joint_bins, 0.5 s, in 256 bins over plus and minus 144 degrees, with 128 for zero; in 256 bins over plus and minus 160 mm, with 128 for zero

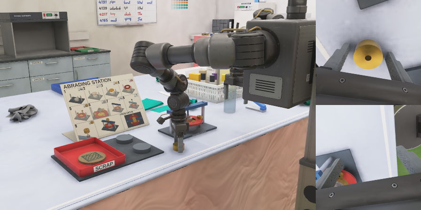R joints 103 27 -114 128 -68 -2 102, 408 -192 172, 0 0 -100, -100 7 0, 110. L joints 86 19 -124 102 -56 -11 48, 454 164 14, 0 0 -100, 83 -55 0, 74. Torso joints 790. Base. Camera -500 1137 596, 72 -64 -28, -67 -74 -2

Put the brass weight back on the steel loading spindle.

128 128 128 128 128 128 128 255 128 128 128 128 128 128 128 85 128 128 128 128
